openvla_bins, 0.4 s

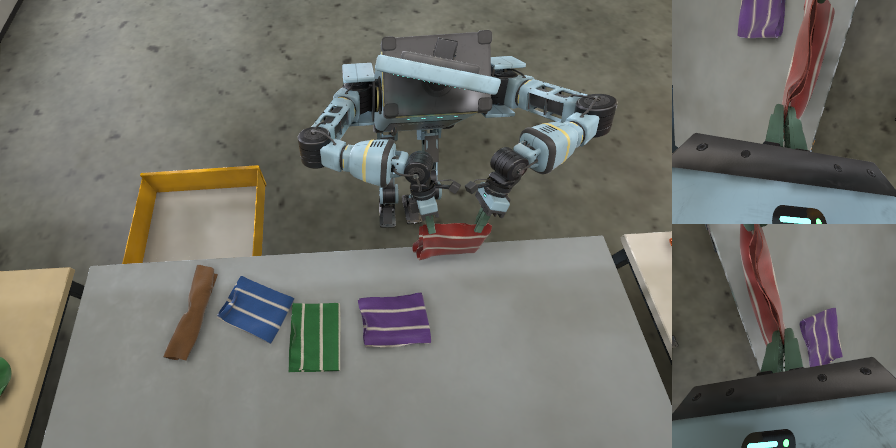R 283 13 1102, 30 78 54, -2 57 -82, 4. L 421 9 1098, -18 81 56, 0 -57 82, 4. Base. Camera 2000, -5 -45 -89

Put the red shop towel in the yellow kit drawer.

128 128 128 128 128 128 1 128 128 128 128 128 128 0 104 80 128
